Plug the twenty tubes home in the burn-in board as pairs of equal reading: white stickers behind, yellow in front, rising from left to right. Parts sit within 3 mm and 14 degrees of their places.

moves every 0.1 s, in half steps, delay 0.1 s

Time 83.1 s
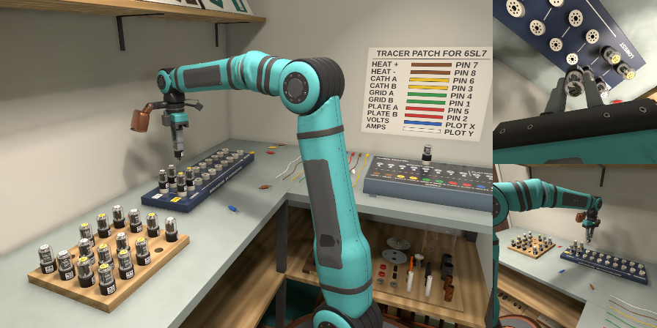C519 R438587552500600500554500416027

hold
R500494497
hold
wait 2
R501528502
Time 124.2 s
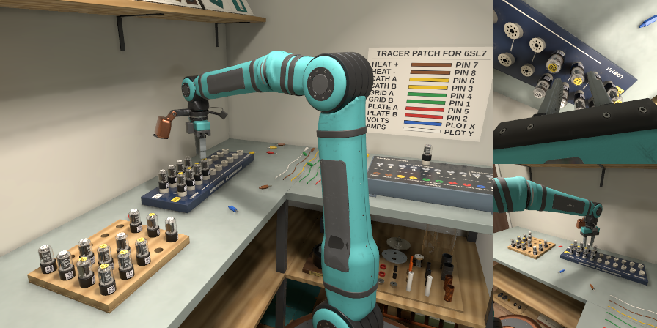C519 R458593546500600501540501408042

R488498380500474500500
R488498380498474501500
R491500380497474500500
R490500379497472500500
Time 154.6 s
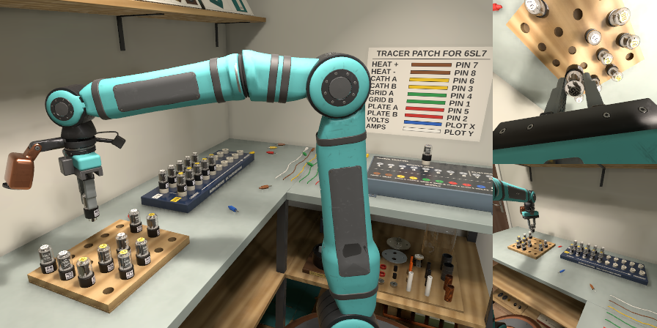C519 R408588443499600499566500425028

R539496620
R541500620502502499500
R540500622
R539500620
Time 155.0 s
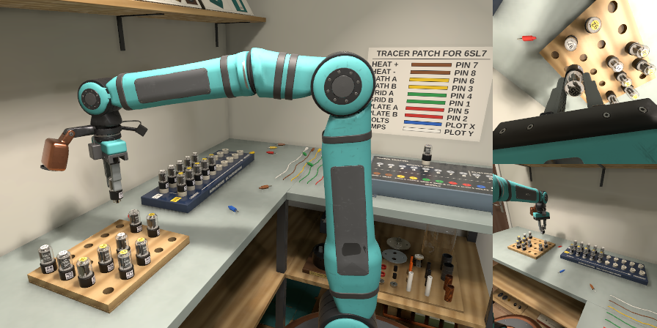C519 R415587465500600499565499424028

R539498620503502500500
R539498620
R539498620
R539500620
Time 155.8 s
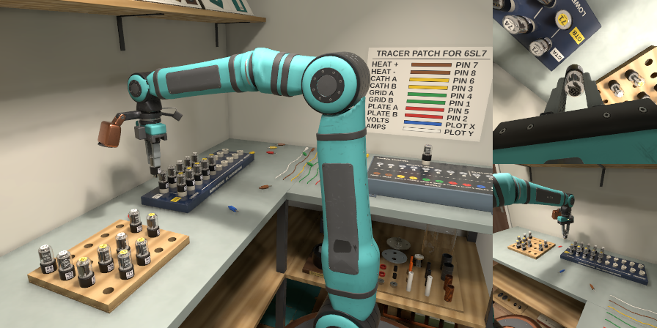C519 R429587511500600499564499423028

R539498620503502500500
R539500620
R539498617
R537500619502502499500
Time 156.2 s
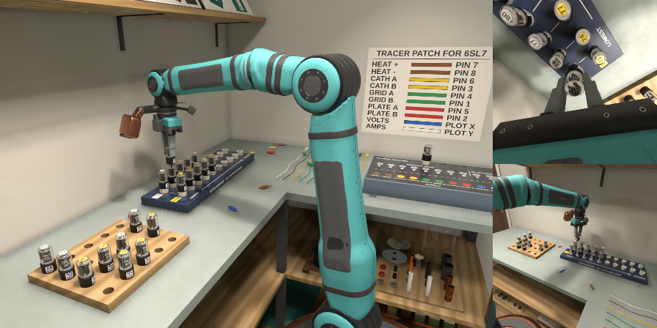C519 R436587535499600499563500422028

R537498619
R539500620
R540498619
R539498617
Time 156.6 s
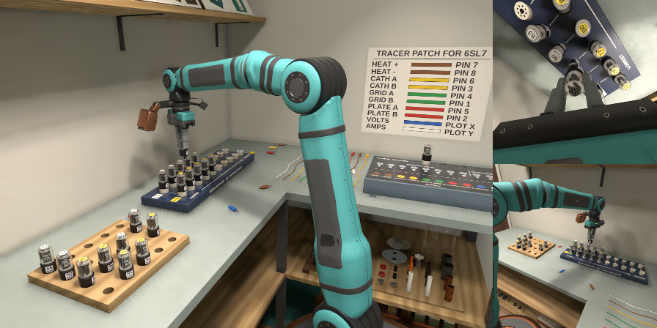C519 R443587557499600499563500422028

R539498617503502500500
R537498619
R538498613502502499500
R527498580
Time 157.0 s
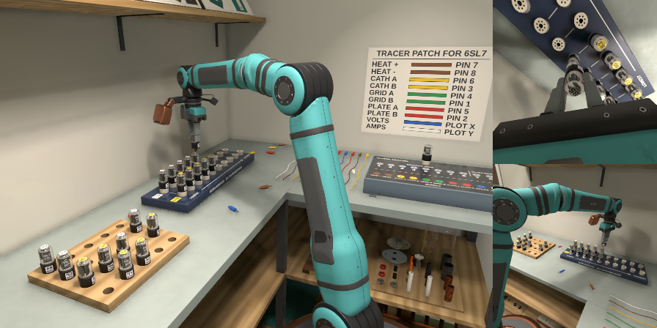C519 R450587580499600500562500421028

R514498541
R504496510
hold
R502498499
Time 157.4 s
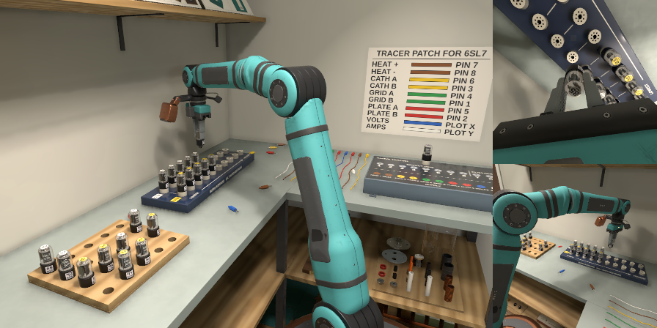C519 R453587588500600500562500421028

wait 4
R502496496
hold
hold
R502496496
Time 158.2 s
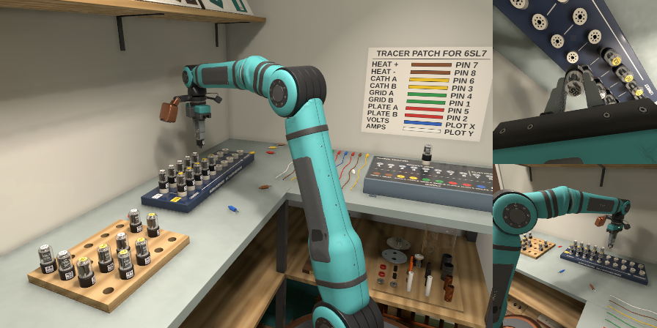C519 R453587588500600500562500421028

hold
hold
R503526503
R504558507
R504574507
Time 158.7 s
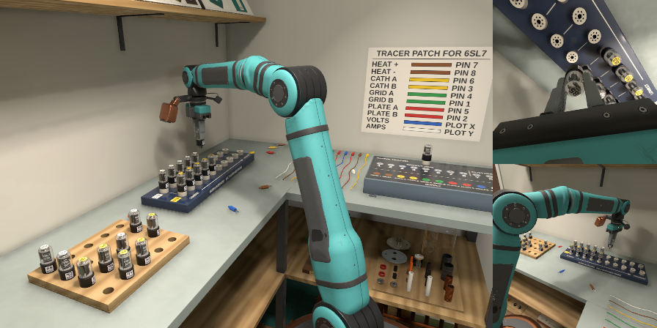C519 R453588588500600500562500421028

R502568506
R501548502
R503534500
R506518500
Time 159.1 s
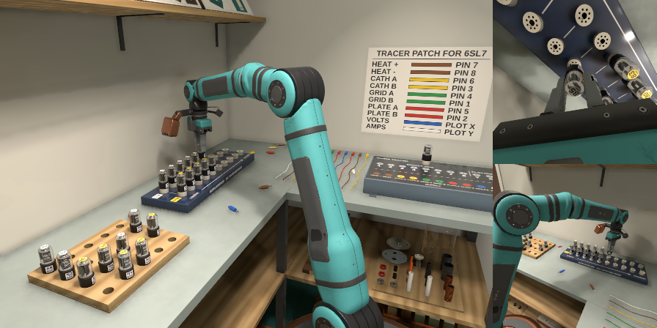C519 R453602590500600500562500421028

R508510503
hold
hold
hold
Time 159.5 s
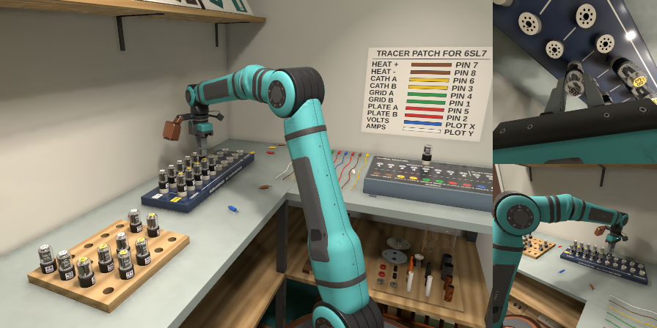C519 R453605590499600499562500421028

R503508497
R502520496
R499526496
R500522497
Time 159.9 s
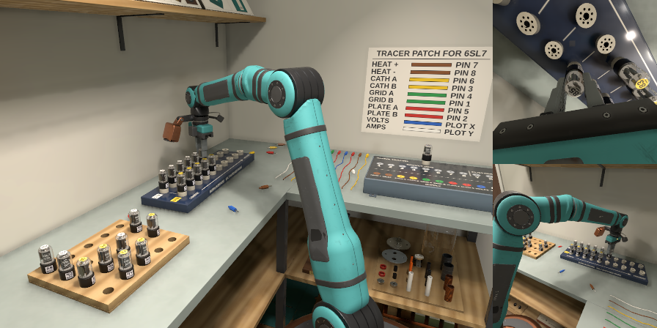C519 R453607590499600500562500421028

R502518496
R503516497
R503506497
R503494497
R503492497
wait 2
R502494496500500500510
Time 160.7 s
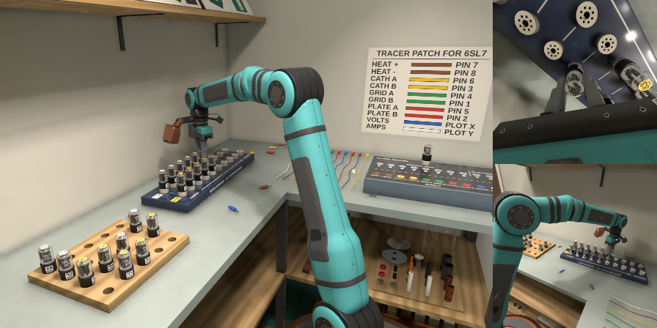C519 R453608590500600500562500421028

R502496496500500500514
hold
R502496499
R502476499
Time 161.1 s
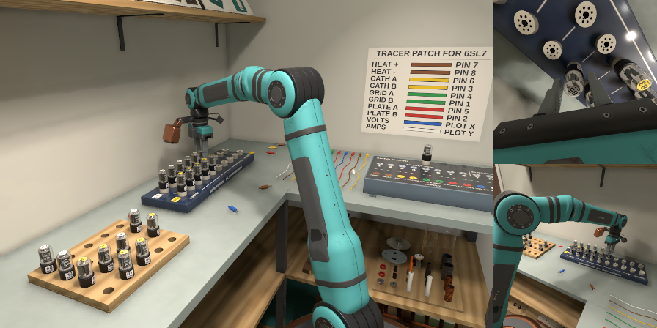C519 R453607590500600500562500421042

R502454499
R502432499
R501424492
R490444453
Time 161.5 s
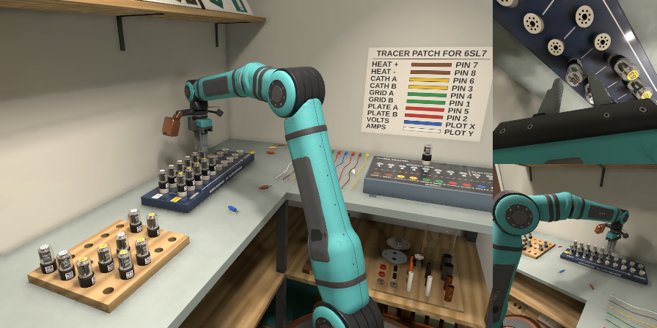C519 R453599590500600500562500421042

R481472408500502500500
R474492379
R473496375500504500500
R473498375
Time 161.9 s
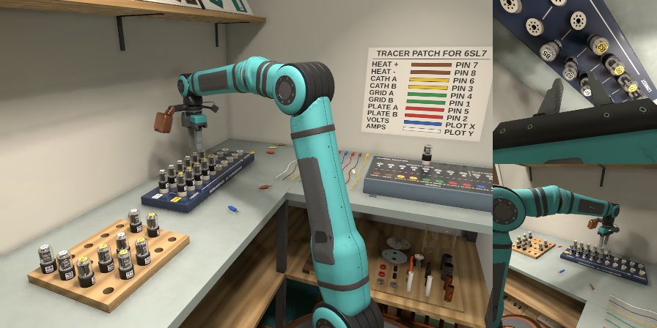C519 R449594573500600500561500421042

R473498375
R472496373500502500500
R473496375
R473498375498504501500
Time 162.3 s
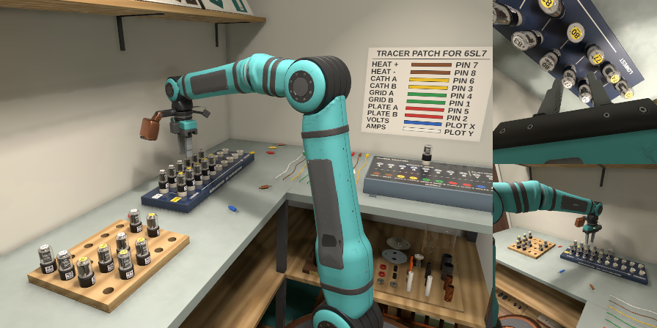C519 R444594550500600501559500419042

R475498374
R473496375
R473496375498502501500
R473496375
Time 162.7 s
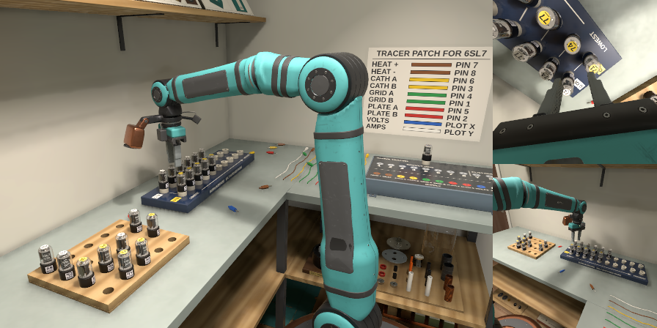C519 R438594526500600501558500419042

R472498373498504501500
R472496373
R472498373
R473496375498502501500
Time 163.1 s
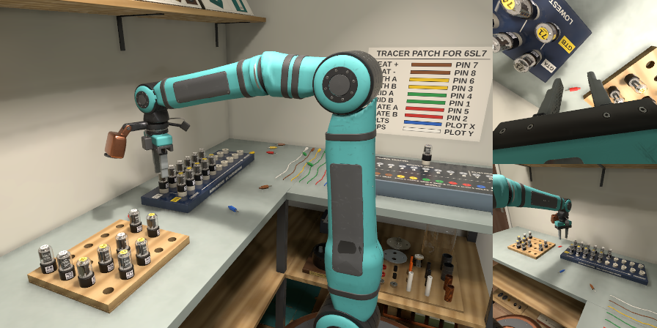C519 R433594502500600501556500417042

R472498376
R470498375498504501500
R472496373
R472496373
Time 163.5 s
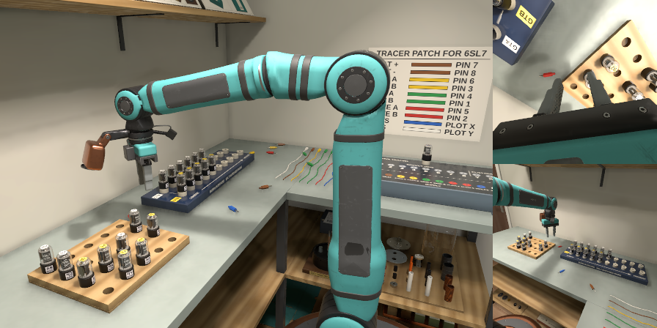C519 R427594479500600501555501416042

R473498375498502501500
R472498376
R472500376497502500500
R472506376497502500500
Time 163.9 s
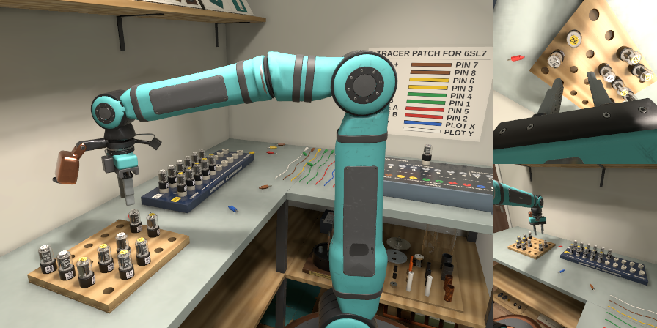C519 R422594455500600501554501416042

R472514376498504501500
R472518376
R472520376498502501500
R471522379497502500500
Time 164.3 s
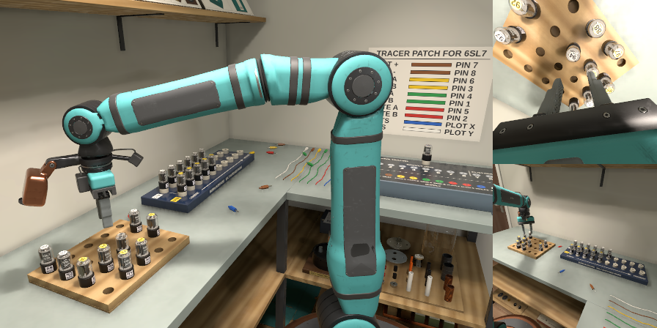C519 R417597432500600501552501415042

R474520385
R480514416
R490506455498502501500
R495500486
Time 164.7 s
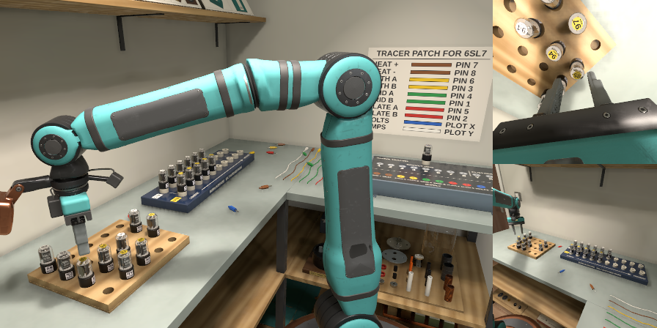C519 R412600412500600501551501414042

hold
R500498500
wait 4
R503498503
R502498506
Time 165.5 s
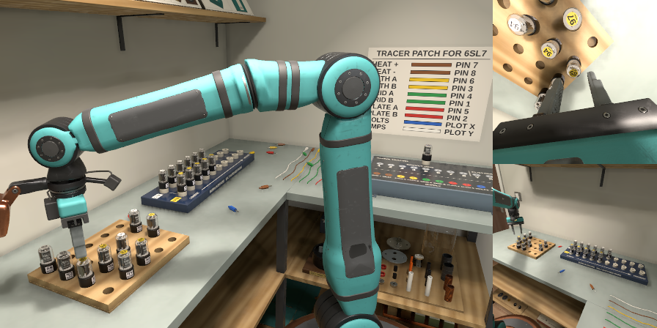C519 R412601411500600500551500414042

hold
hold
hold
R502528499
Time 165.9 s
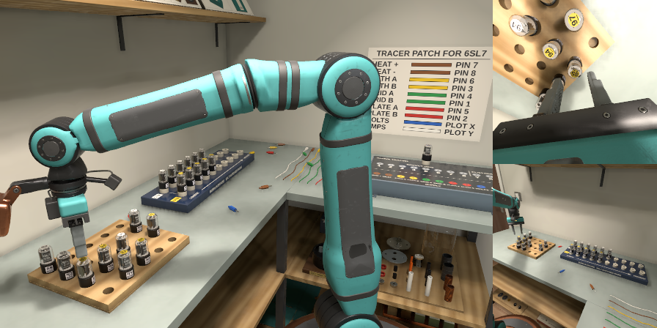C519 R412601412500600500551500414042

R500556500
R500568500
R501556502
R503534500500500500500
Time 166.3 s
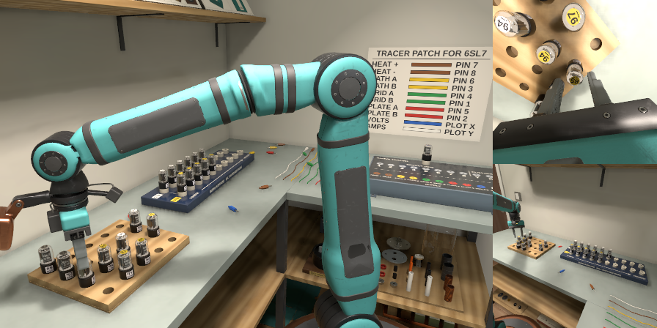C519 R412609412500600500551500414042

R503518500
hold
R501500502
R501498502500500500460
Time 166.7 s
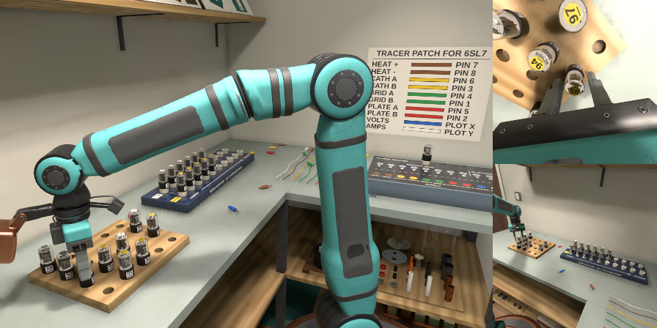C519 R412614412500600500551500414042

R501498502500500500460
R503498500500500500469
hold
hold
hold
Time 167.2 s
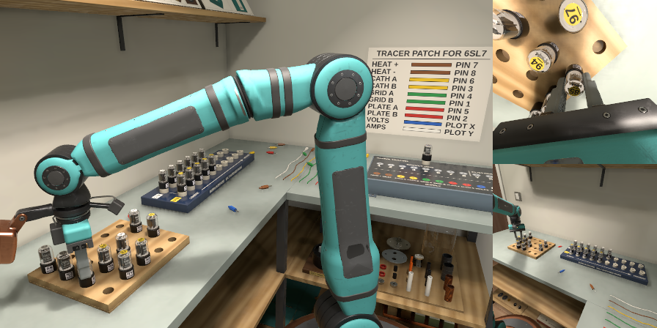C519 R412614412500600500551500414027

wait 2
R501470502
R501440502
R501408502
R504394505
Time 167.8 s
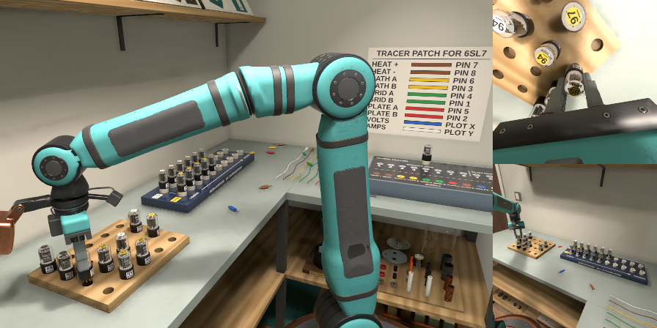C519 R412608412500600500551500414027

R511394528500504500500
R522408558500506500500
R532440589500508500500
R539468609500508500500
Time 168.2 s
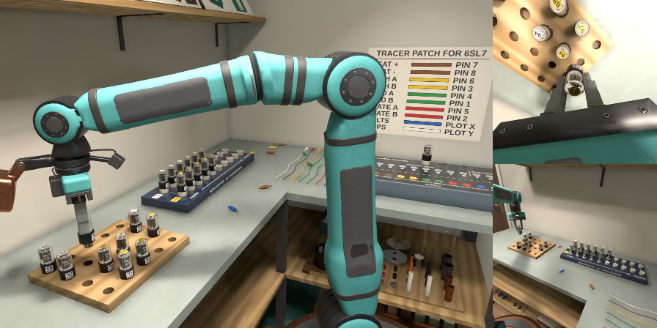C519 R414589419500600500549500413027

R542488618502508499500
R543496622502508499500
R543498622503508500500
R543500622503508500500
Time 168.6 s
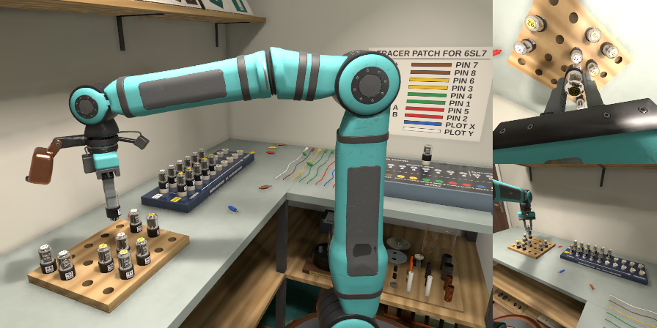C519 R421587441500600499544499410027

R544498621503508500500
R544500621502508499500
R541500620502506499500
R541500620502506499500
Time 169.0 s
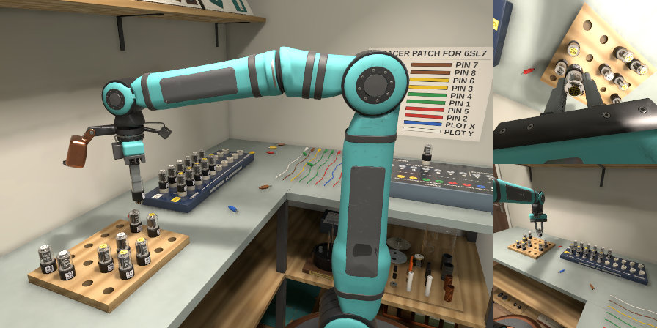C519 R429587464500600499539499408027

R543500622503508500500
R543498622503508500500
R543498622503508500500
R541498620502508499500
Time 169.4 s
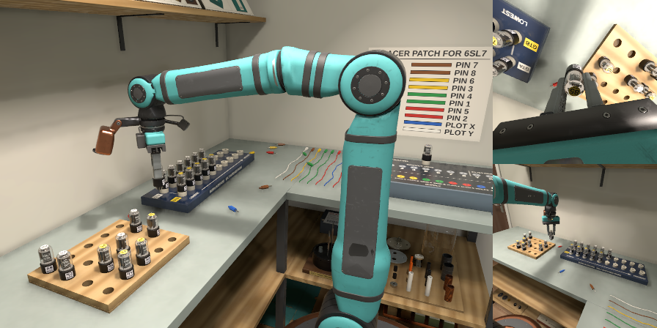C519 R437587487500600500534500406027

R543500619502508499500
R541500620502508499500
R543500622502508499500
R543500622503508500500
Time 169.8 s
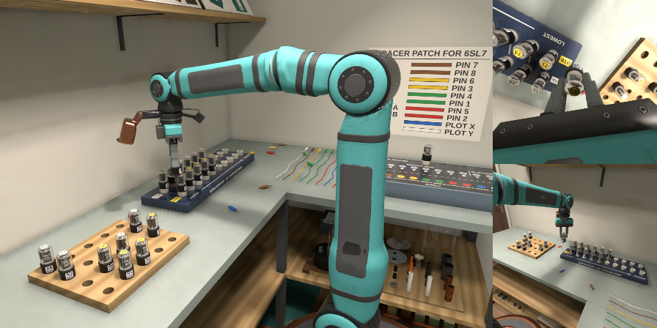C519 R445587510500600499529499404027

R543500619503508500500
R543500619502506499500
R541498620502506499500
R541500620502508499500
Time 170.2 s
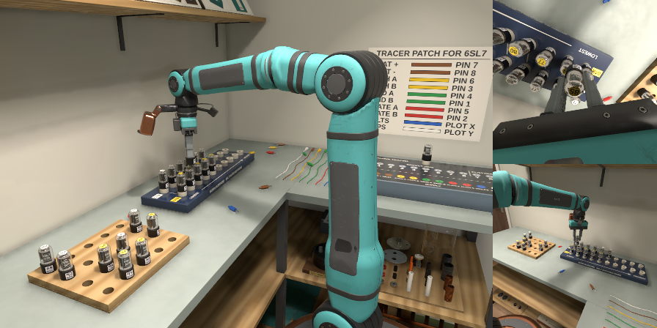C519 R453587533500600499525499403027

R541498620503508500500
R543500619502508499500
R543500619502508499500
R541500620502508499500
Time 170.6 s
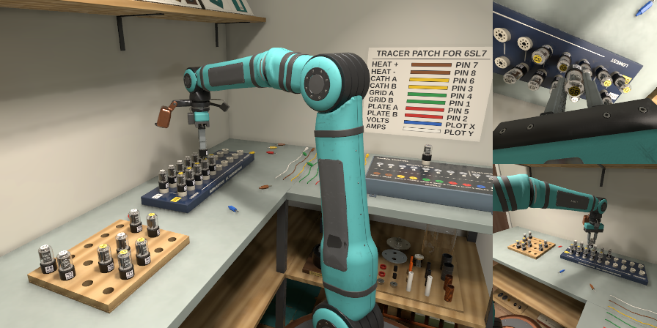C519 R460587556500600499519499402027

R541500620502508499500
R541498613502508499500
R530498580
R516498542
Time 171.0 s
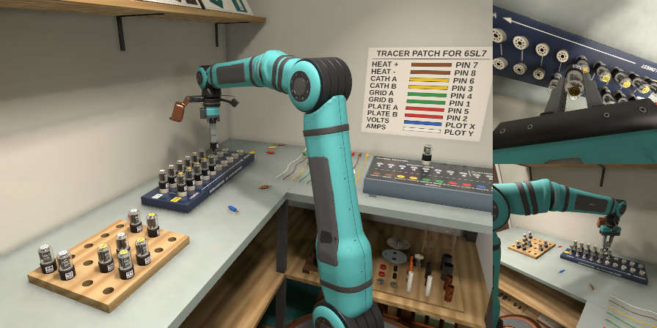C519 R468587578500600499514499401027

R506498513
R501498502503500500500
hold
hold
